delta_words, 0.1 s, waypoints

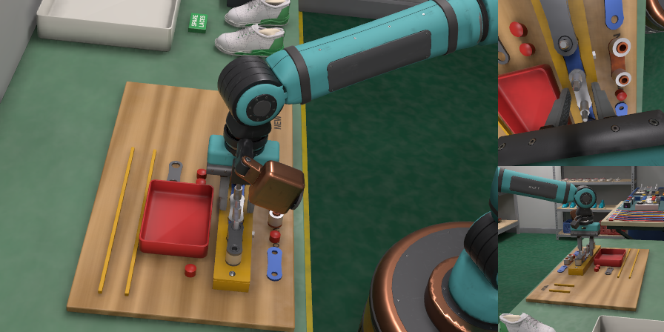R 74 918 1023, 0 100 0, 100 0 -4, 34. Camera 972, 6 63 77, 99 -10 0

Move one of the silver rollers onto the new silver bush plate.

R right 6 up 32 away 5 ccw 1
